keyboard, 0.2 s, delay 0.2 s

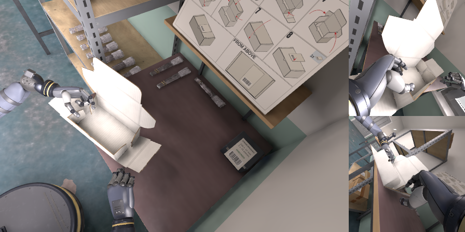R -83 671 111, 14 66 74, -38 -66 65, 21, tips 15 22 124, 15 72 125, 6 43 74, -10 40 66, -22 39 60. L -265 673 358, 59 26 -77, -79 -1 -61, 30, tips 15 -16 125, 15 -78 126, 6 -44 74, -10 -41 66, -21 -39 60. Base. Camera 1528, 11 88 46, 99 -13 0

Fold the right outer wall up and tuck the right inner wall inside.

R> a3 r8 w23 k6 q1 l5 x5 index -1 0 0 middle 0 0 -1 ring 1 0 0 little 1 0 -1 L> a1 z4
